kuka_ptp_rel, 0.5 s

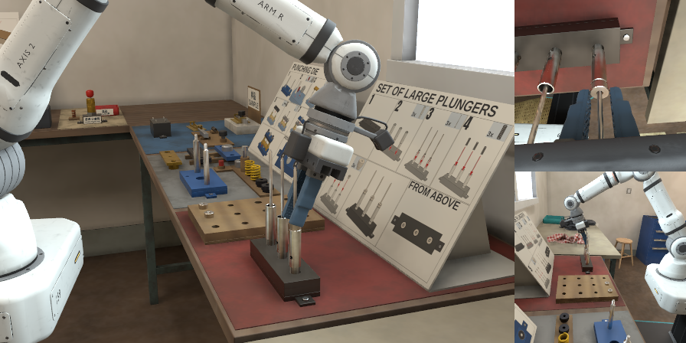R joints 11 31 93 -8 77 -18, 537 -122 115, -37 -7 -93, 19 -98 0, 20. Torso joints 363. Camera 403 -899 392, 10 96 -26, 99 -11 -2

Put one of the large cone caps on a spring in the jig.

PTP_REL {A1 0.08, A2 -0.31, A3 0.12, A4 -0.01, A5 0.21, A6 -0.12}
GRIP(10.6)
